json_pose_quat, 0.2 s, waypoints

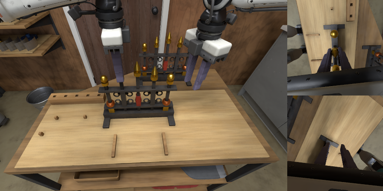R 510 -200 220, 0 -1 -100, -93 -36 0, 39. L 528 59 246, 1 0 -100, 100 9 1, 24. Base. Head -3 46. Camera 150 -4 531, 69 -4 -72, -5 -100 0
{"right": {"position": [0.510, -0.200, 0.220], "rotation": [0.005, 0.826, -0.564, 0.005], "gripper": 0.039}, "left": {"position": [0.528, 0.059, 0.246], "rotation": [0.004, 0.674, 0.738, 0.003], "gripper": 0.024}, "base": [0.000, 0.000, 0.000], "head": [-0.053, 0.801]}

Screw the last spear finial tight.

{"right": {"position": [0.510, -0.200, 0.219], "rotation": [0.004, 0.826, -0.563, 0.005]}, "left": {"rotation": [0.005, 0.718, 0.696, 0.002], "gripper": 0.018}, "head": [-0.050, 0.801]}
